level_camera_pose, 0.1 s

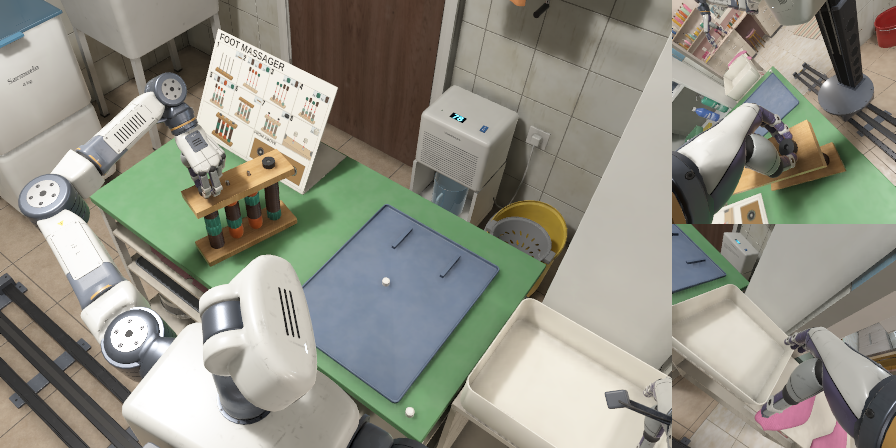R 484 914 371, 0 100 0, 48 0 88, 96, tips 15 -12 123, 21 106 124, 4 106 125, -13 107 122, -28 104 102. L -286 966 925, 1 100 0, -68 1 74, 21, tips 16 -26 124, 23 -61 126, 6 -63 125, -10 -43 56, -22 -42 51. Base. Camera 1186, 0 76 65, 100 0 0
R621729343500600500548500588096t500500500i500500500m500500500r500500500l500500500 L428741481501600500432501574021t500500500i500500500m500500500r500500500l500500500 B500500500

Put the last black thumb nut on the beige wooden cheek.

L429741481500600500434500575006t497487497i499504499m500504499
